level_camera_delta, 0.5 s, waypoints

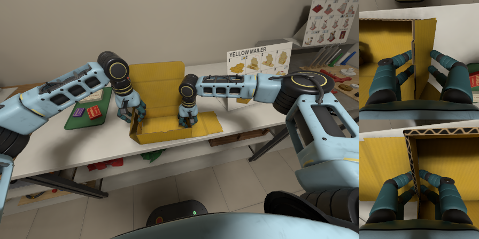R 38 480 373, 0 100 0, -99 1 -15, 0, tips 18 -7 130, 19 5 129, -19 6 130, -19 -6 131. L -187 389 338, 1 100 0, -99 1 -16, 26, tips 19 28 130, 19 -14 130, -19 -13 130, -19 27 130. Base. Head -10 50. Camera 500, 0 77 64, 100 0 0

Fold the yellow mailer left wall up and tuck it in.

R500504500499500500500t500519490i501472481m500469478r501534475 L507497502502500485544t500517501i500472501m500473501r500516501 B500500500
